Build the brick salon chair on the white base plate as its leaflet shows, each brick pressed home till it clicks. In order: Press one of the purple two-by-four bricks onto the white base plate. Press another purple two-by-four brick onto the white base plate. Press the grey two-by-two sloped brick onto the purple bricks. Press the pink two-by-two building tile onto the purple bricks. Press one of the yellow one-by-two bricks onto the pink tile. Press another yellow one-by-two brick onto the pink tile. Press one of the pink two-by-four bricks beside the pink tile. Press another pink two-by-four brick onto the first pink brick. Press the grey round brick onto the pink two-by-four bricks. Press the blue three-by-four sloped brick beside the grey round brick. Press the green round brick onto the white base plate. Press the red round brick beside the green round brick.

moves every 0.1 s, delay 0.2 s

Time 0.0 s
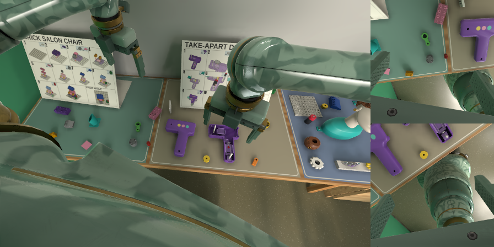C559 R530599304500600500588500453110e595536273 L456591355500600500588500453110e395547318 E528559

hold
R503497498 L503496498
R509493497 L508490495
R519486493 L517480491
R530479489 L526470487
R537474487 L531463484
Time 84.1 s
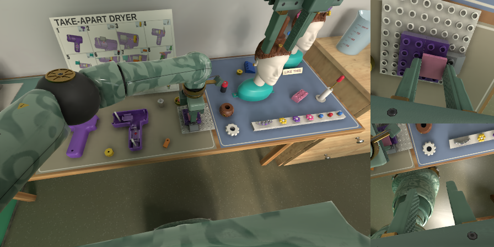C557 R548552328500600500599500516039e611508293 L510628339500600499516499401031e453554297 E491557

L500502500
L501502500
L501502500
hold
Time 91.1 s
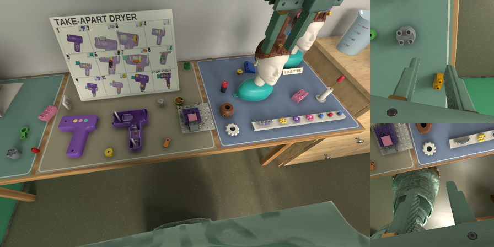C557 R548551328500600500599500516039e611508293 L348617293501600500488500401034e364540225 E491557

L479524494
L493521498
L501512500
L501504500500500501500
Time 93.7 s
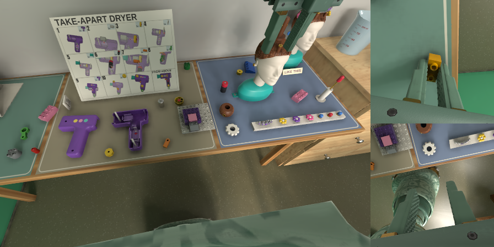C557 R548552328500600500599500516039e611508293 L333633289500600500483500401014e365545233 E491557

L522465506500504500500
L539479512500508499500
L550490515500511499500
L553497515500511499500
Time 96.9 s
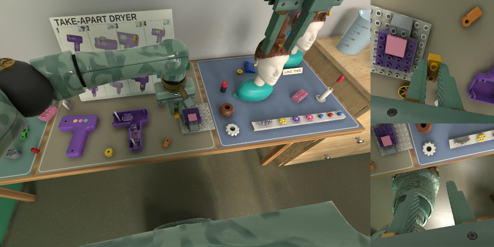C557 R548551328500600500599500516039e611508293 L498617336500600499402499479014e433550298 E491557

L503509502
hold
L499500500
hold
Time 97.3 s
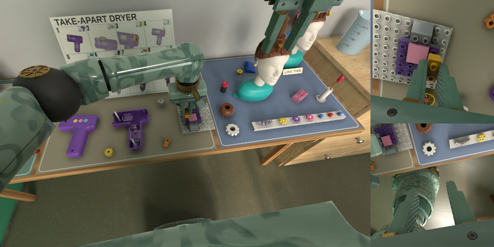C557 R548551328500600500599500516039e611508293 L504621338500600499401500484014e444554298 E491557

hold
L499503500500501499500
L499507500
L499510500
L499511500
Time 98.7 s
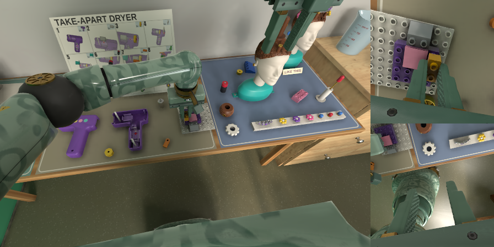C557 R548552328500600500599500516039e611508293 L504626338501600500401501485014e444557297 E491557

L500502500
L500503500
L500504500
L500507499
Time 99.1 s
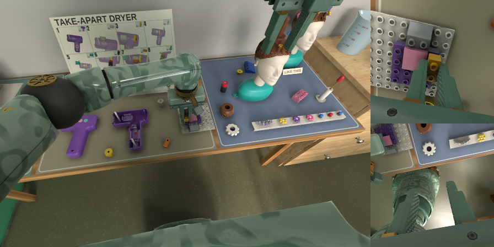C557 R548551328500600500599500516039e611508293 L504627338501600500401501485014e445558297 E491557

L500510499
L500512499499499501500
hold
hold
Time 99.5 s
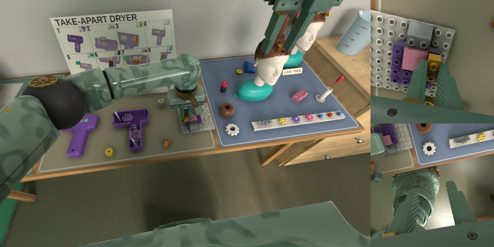C557 R548552328500600500599500516039e611508294 L504627338501600501401501485014e445558298 E491557

L500508499
L500505499
hold
hold
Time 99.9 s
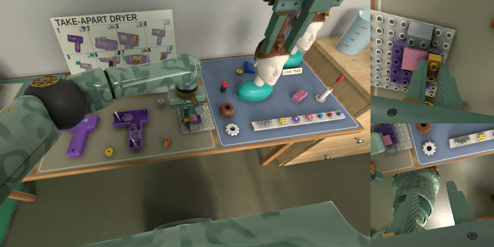C557 R548552328500600500599500517039e611508294 L504627338500600500401500484014e445558298 E491557

hold
hold
L501500500
L501497499
L500496499
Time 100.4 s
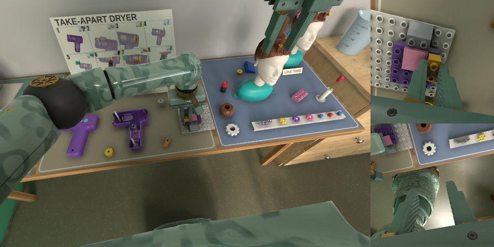C557 R548551328500600500599500516039e611508293 L504627338500600500401500484014e445558297 E491557

hold
hold
L500500500
L501501500
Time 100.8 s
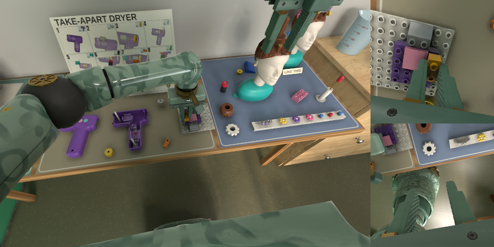C557 R548551328500600500599500516039e611508293 L504626338500600500401500484014e445557297 E491557

L501502500
L500502500
L500503499
L500505499
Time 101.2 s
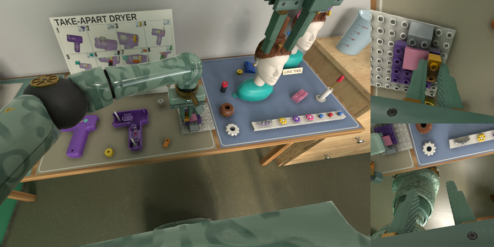C557 R548551328500600500599500516039e611508293 L504627338500600500401500484014e445558297 E491557

L500506500
L500507500e503501500
L500507499
L500508499
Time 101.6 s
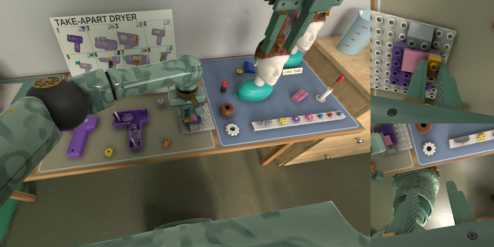C557 R548551328500600500599500516039e611508293 L504628338500600500401500484014e446559297 E491557

L500507499
L500504499
L500501499
hold
L500500499
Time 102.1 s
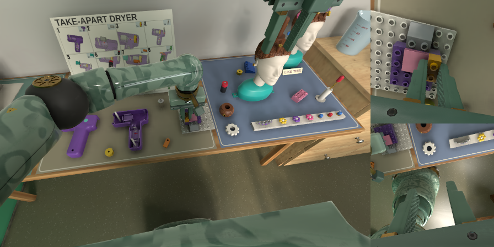C557 R548552328500600500599500517039e611508293 L504628338500600500401500484014e446558297 E491557

hold
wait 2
L500500500499500500510
L500500500499500500508
L500499500500500500500
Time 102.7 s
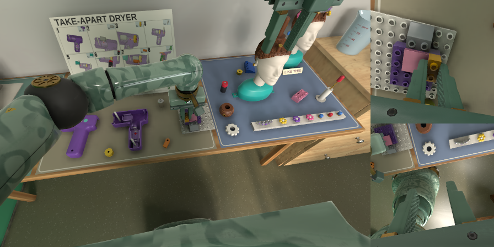C557 R548551328500600500599500516039e611508293 L504628338500600500401500484014e446558297 E491557

L500494499
L500488499
L500480500
L500475500
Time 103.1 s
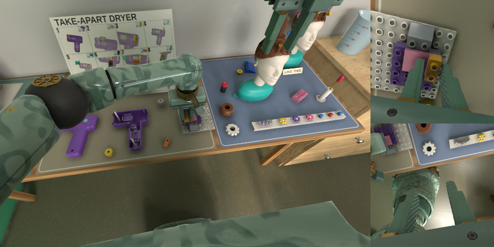C557 R548551328500600500599500516039e611508293 L504627338500600499401500484022e446557297 E491557

L500478500
L500485499500500500511
L500492499
L500497499
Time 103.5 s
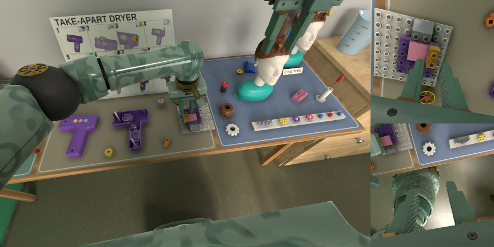C557 R548551328500600500599500516039e611508293 L504619338500600500401500484022e444552299 E491557

hold
hold
hold
B501503500
B502512500
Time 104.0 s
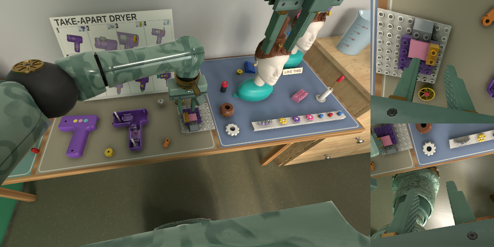C557 R548551328500600500599500516039e611508293 L504617338500600500401500484033e444551299 E491557

B505524500
B507536501
B509547501
B511555501
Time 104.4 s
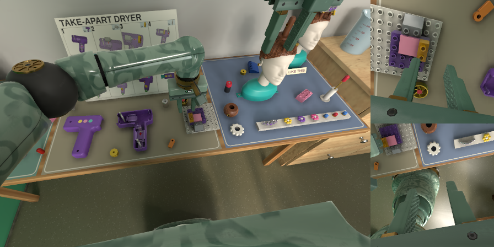C557 R548552328499600500599501517039e612508293 L504617338500600500401499484033e445551299 E491557

B512560501
B512563501
B512563501
B512560501
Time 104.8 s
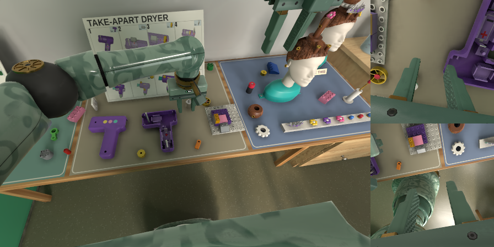C557 R548552328500600500599500517039e615508293 L504617338500600500401500484033e447551299 E491557

B511554501
B509545501
B507535501
B505523501
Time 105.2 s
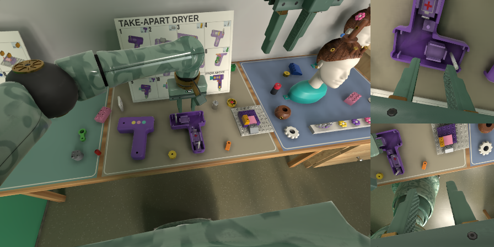C557 R548551328500600500599500516039e614508293 L504617338500600500401500484033e447551299 E491557

B502510500
hold
hold
hold
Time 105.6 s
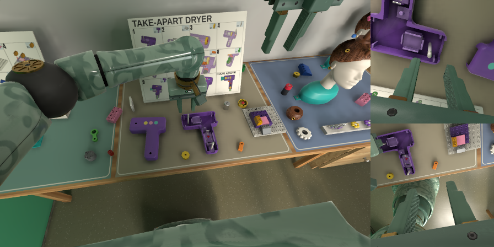C557 R549551328500600500599500516039e612508293 L504617338500600500401500484033e444551299 E491557

hold
hold
hold
hold
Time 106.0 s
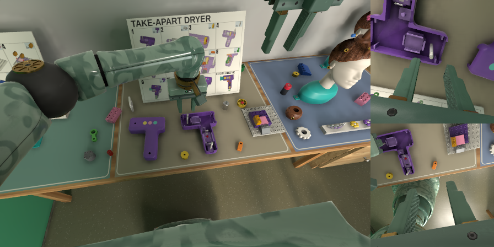C557 R548551328500600500599500516039e612508293 L504617338500600500401500484033e444551299 E491557

hold
L491499497500497500500
L481499494500493500500
L467500490500488500500
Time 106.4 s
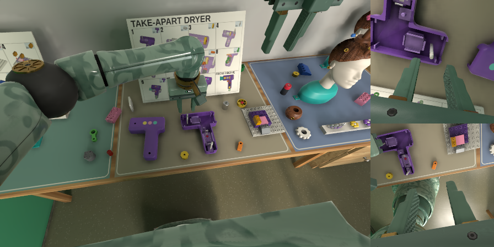C557 R548552328500600500599500516039e611508293 L504617338500600500401500484033e444551299 E491557

L455500487500484500500
L447499485500482500500
L444499484500481500500
L445500484499480500500
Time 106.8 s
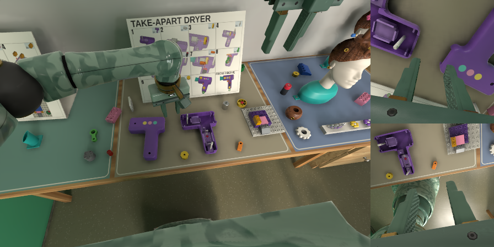C557 R548552328500600500599500516039e611508293 L488617333500600500406500465033e429550298 E491557

L445500484499480500500
L444500484499481500500
L444500483500481500500
L445500483500480500500
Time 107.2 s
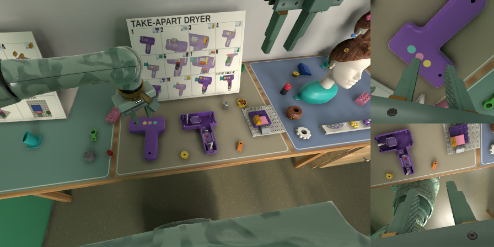C557 R548552328500600500599500516039e611508293 L465617327500600500420500440033e406548291 E491557

L445499484499480501500
L445499484499481501500
L445500484499481500500e467493463
L445500484500480500500e470492462
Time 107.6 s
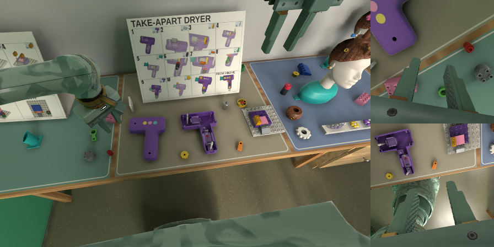C557 R548552328500600500599500516039e611508293 L441616321500600500441500420033e388546278 E491557

L445500484500480500500
L445500484500481500500
L445500484499481501500
L445499484499481501500
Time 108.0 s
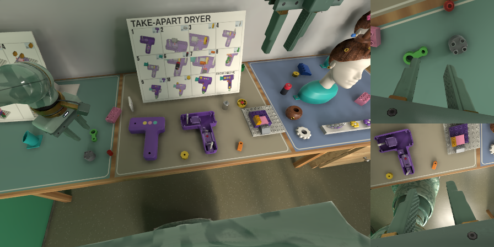C557 R548551328500600500599500517039e611508293 L418617314501600500466501406033e375543261 E491557

L445499484500481500500
L445499484500481500500
L445500484500481501500
L446500484500480501500
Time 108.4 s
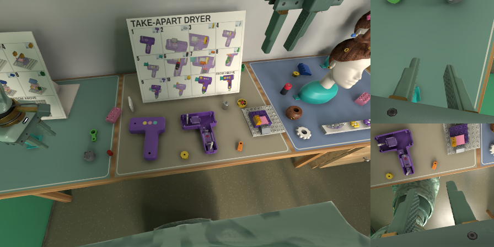C557 R548551328500600500599500516039e611508293 L394616308501600500494500400033e367542245 E491557

L446500484500480501500
L446499484500481500500
L445499484500481500500
L446500484500481501500
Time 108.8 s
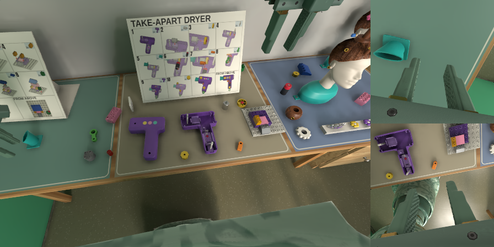C557 R548551328500600500599500516039e611508293 L371617301500600500524500403033e365541233 E491557

L446500484500481501500
L446499484500481501500
L447501484500481501500
L453511487500483501500e501501511
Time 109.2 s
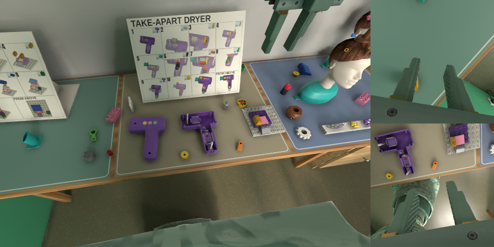C557 R548551328500600500599500516039e611508293 L347617295500600500550500413033e364540227 E491557

L462521490500487501500
L477523495500493501500
L492521497500497501500
L500512500
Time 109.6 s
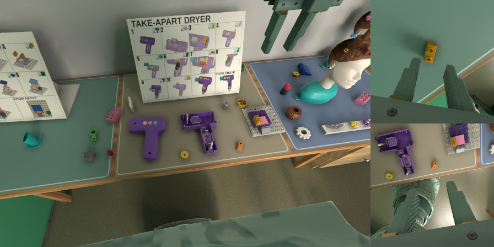C557 R548552328500600500599500516039e611508293 L328623290500600500568500427033e365542231 E491557

hold
hold
hold
L502503501500502500500
